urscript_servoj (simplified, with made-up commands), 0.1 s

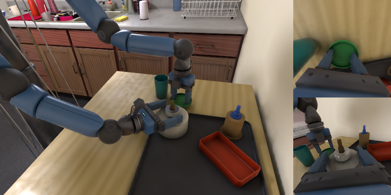R joints -15 24 46 104 -43 66, 646 91 91, 55 83 -10, 84 -55 0, 90. L joints 3 35 55 0 -89 -105, 632 244 34, 1 0 -100, 98 -20 1, 56. Torso joints 845. Base. Camera 820 -355 512, -41 69 -60, 88 47 -6
right: servoj([-0.2664, 0.4104, 0.8030, 1.8201, -0.7465, 1.1504])
right: rq_move(11)
left: servoj([0.0525, 0.6026, 0.9541, 0.0009, -1.5489, -1.8265])
left: rq_move(103)
set_torso([0.845])
set_base([0.000, 0.000, 0.0000])

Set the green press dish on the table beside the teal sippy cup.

right: servoj([-0.2680, 0.4232, 0.7603, 1.7991, -0.7346, 1.1484])
left: servoj([0.0546, 0.6207, 0.9137, 0.0014, -1.5296, -1.8283])
set_torso([0.844])
